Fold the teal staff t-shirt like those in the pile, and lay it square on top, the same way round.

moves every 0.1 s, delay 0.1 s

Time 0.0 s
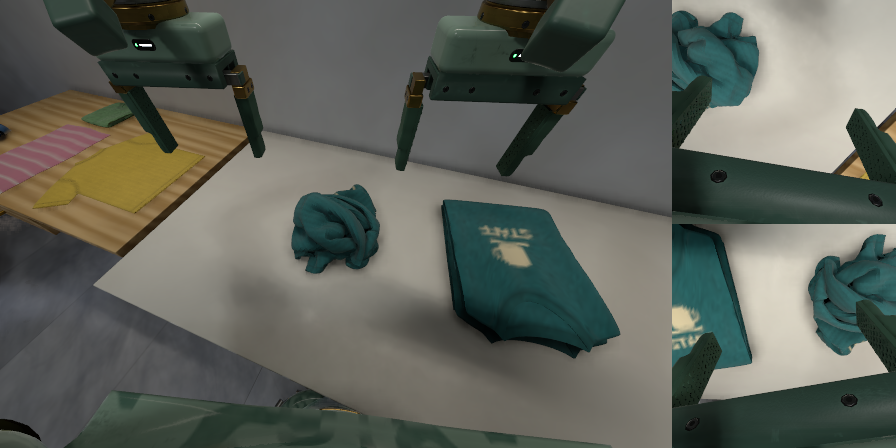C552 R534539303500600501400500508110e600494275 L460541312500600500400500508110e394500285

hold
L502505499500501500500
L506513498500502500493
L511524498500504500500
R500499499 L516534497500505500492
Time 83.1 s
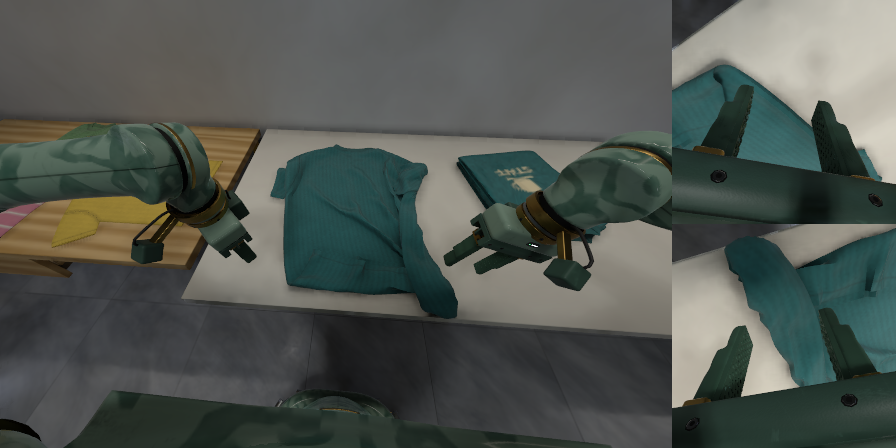C552 R556587297470595505405470508055e632540252 L456589305504599513430494571049e382537285

R502496499498499492500 L498494506497486498500
R502497499498500492500 L498495507497486498500
R502499499499500493500 L498497506498489499500
R501499500499499495500e495493509 L499499505498492499500
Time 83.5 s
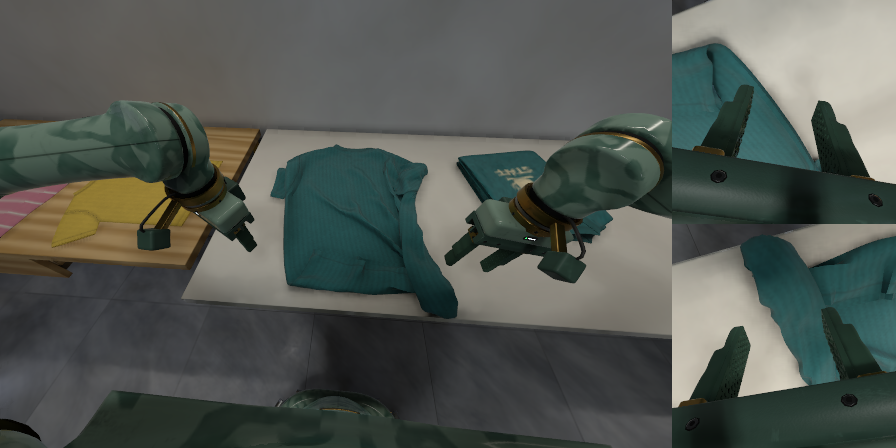C552 R557586296482598502402482508059e629538258 L455586308504599509417499555049e382535285

L500499502
R500500500500500499500 L500499500500499500500
hold
hold
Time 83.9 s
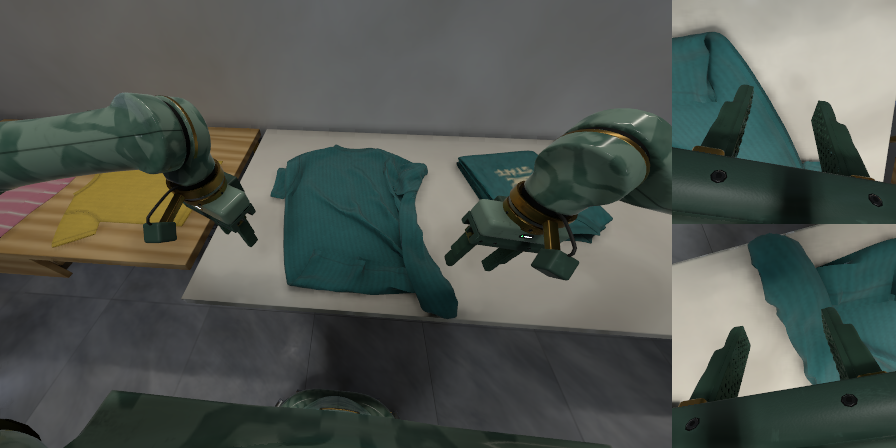C552 R558586296486599501401486507059e628536261 L455586310505600507413500549049e382535285

R500502498 L505503500499499501500
R500505496500500499503 L511507501498498501500
R500509493500500498500 L518511502496496501500
R499512492500500497503 L522514503495495502500
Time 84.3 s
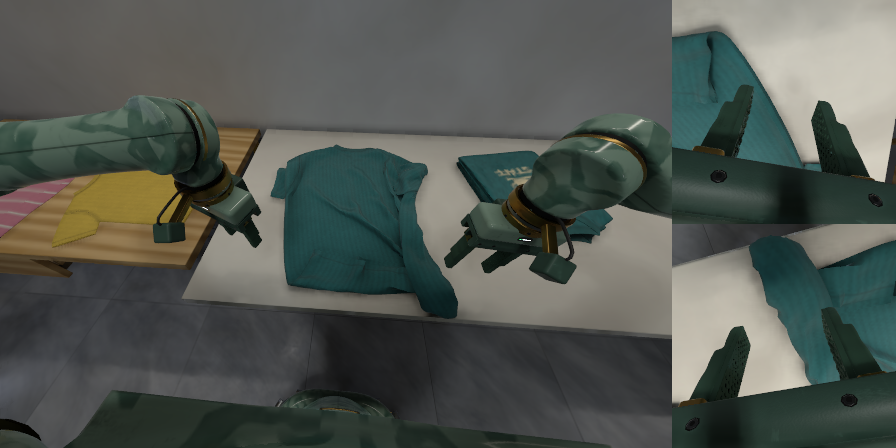C552 R558587296487599501401487507061e628537261 L457587310503600506412500547049e385535288

R499513491500500497500 L524515503495495502500
R499513491499500497500 L524515503495495502497
R499513491500500497500 L524515502495495502500
R499513491500500497504 L524514502495496502500
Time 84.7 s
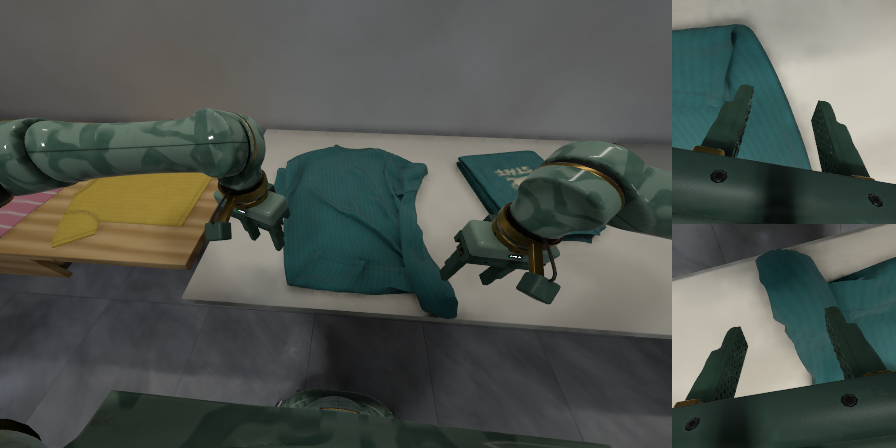C552 R557593292492600501401492507064e627538262 L467594311500600498409501541045e396537297

R499513491500500497500 L524514503495496502500
R499512491500500497500 L524514503495495502500
R500512491499500497500 L524515502495495501500
R500512491499500497500 L524514502496495501497
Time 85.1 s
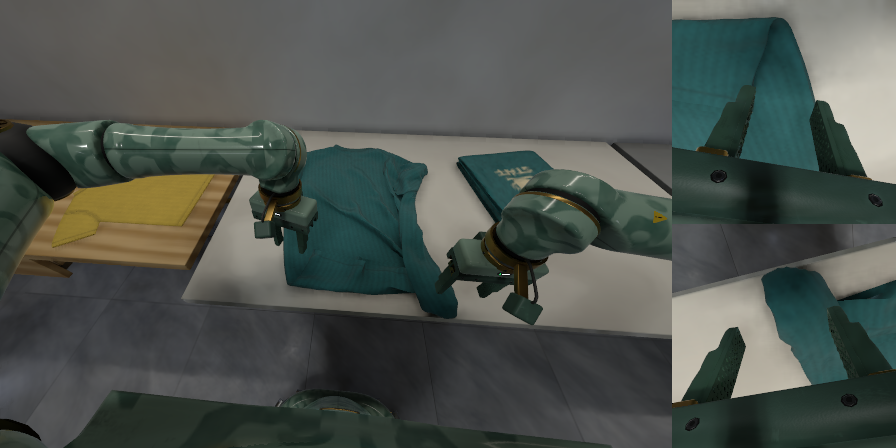C552 R557599289496600501400496508068e626541263 L477600313496599490406500534046e408539304

R499510493500500498500 L519511502497496501497
R499507495500500498503 L513508502498497501500
L507504500
R500501498
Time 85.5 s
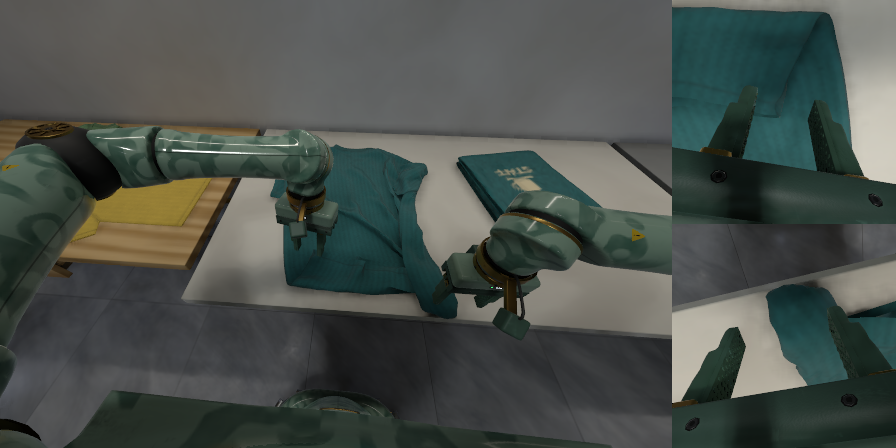C552 R557603286500600500400500508071e625543264 L486606314495599484404500528043e418542307

hold
L500499500500500500500
hold
hold
